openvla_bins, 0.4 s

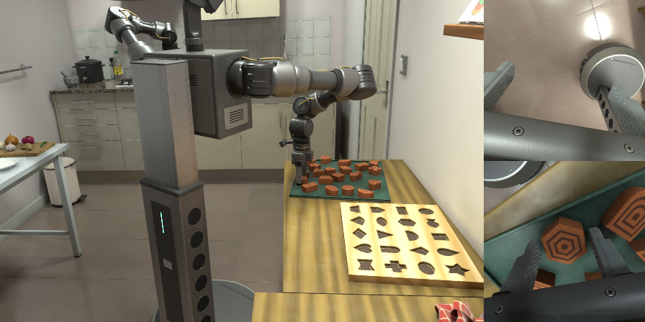R 240 66 1630, 5 94 34, 42 -33 85, 57. L -335 -344 2020, 5 94 34, 76 18 -62, 110. Base. Camera 1433, -5 -94 -34

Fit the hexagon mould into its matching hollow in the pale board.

128 128 128 128 128 128 83 128 128 128 128 128 128 255 128 128 128
